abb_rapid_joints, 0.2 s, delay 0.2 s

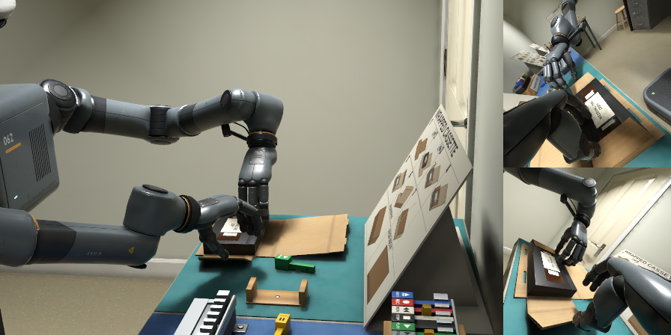R joints 60 78 -83 123 -7 -12 87, 538 -51 57, 33 36 -87, 58 65 49, 49, tips 16 12 124, 26 77 124, 6 78 124, -15 78 121. L joints 48 52 -35 102 96 -83 -44, 550 121 45, 2 5 -100, 7 100 5, 44, tips 17 -16 124, 26 -77 125, 6 -77 124, -15 -78 121. Torso joints 567. Camera 756 -1202 560, -15 94 -30, 99 14 -5
T_ROB_R: MoveAbsJ [59.7,77.7,-82.8,122.8,-7.3,-11.7,87.5], vmax, fine, tool0;
T_ROB_R: g_MoveTo 49.3;
T_ROB_R: Set_thumb [16.1,11.7,123.8];
T_ROB_R: Set_index [26.3,77.5,124.4];
T_ROB_R: Set_middle [5.6,77.5,124.2];
T_ROB_R: Set_ring [-15.4,78.2,121.1];
T_ROB_L: MoveAbsJ [48.1,51.7,-34.8,102.2,95.5,-83.1,-44.2], vmax, fine, tool0;
T_ROB_L: g_MoveTo 44.3;
T_ROB_L: Set_thumb [16.9,-16.2,123.8];
T_ROB_L: Set_index [26.3,-76.7,124.7];
T_ROB_L: Set_middle [5.6,-77.3,124.3];
T_ROB_L: Set_ring [-15.4,-78.4,121.1];
Set_torso [566.8];

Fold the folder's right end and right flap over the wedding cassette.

T_ROB_R: MoveAbsJ [59.4,76.7,-81.8,122.5,-7.0,-12.0,88.2], vmax, fine, tool0;
T_ROB_R: g_MoveTo 25.1;
T_ROB_R: Set_thumb [26.9,35.4,119.8];
T_ROB_R: Set_index [25.9,77.6,124.3];
T_ROB_R: Set_middle [5.6,77.1,124.7];
T_ROB_R: Set_ring [-15.6,78.0,121.1];
T_ROB_L: MoveAbsJ [47.2,51.1,-35.9,101.3,94.7,-82.2,-45.3], vmax, fine, tool0;
T_ROB_L: g_MoveTo 39.2;
T_ROB_L: Set_thumb [17.8,-24.4,122.8];
T_ROB_L: Set_index [26.3,-82.1,125.2];
T_ROB_L: Set_middle [5.6,-76.9,123.8];
T_ROB_L: Set_ring [-15.8,-78.2,121.1];
Set_torso [565.5];
